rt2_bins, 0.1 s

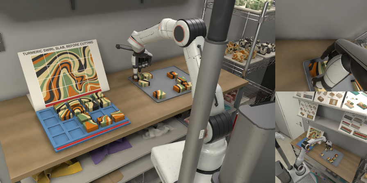R 752 58 52, -1 0 -100, 84 -54 -1, 53, tips 21 16 177, 21 117 178, 9 62 105, -14 57 94, -31 56 85. Base. Camera -507 507 724, 80 -29 -52, -32 -95 4

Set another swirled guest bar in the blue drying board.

0 128 128 123 128 128 128 171 128 128 128 128 128 128 128 128 128 128 128 128 128 128 128 128 128 128
